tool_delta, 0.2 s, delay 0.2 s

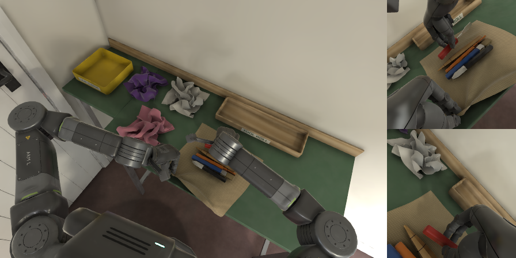R 121 734 373, 0 100 -1, 27 1 96, 9, tips 15 35 124, 24 59 125, 6 59 126, -10 41 57, -21 40 52. L -49 741 285, 4 98 -19, -68 -11 -72, 0, tips 14 -38 125, 23 -48 125, 6 -49 126, -10 -43 56, -22 -42 51. Base. Camera 775, 3 85 52, 100 -4 0

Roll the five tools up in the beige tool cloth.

R523450498505500523491t501512497i499495498m500493497r500502499l500501499 L499500500512518501500t502484495i498506498m499507496r500500500l500500500 B500500500
